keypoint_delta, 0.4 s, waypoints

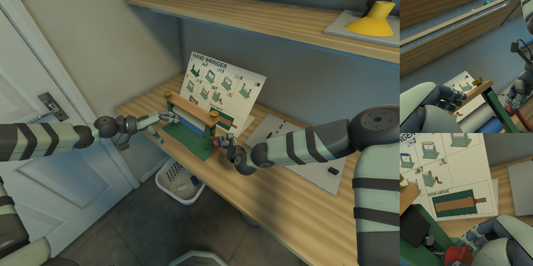R 71 517 424, -75 40 53, 65 32 69, 16, tips 14 24 104, 20 52 105, 4 53 105, -8 37 47. L -110 430 400, 67 74 5, -62 60 -50, 81, tips 13 10 103, 18 -89 104, 3 -89 105, -11 -90 102. Base. Camera 605, 0 74 67, 100 0 0

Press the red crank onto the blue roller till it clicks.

R496500504509506510490497489t502531486i497481492m500486494r500500500 L500500500 B500500500
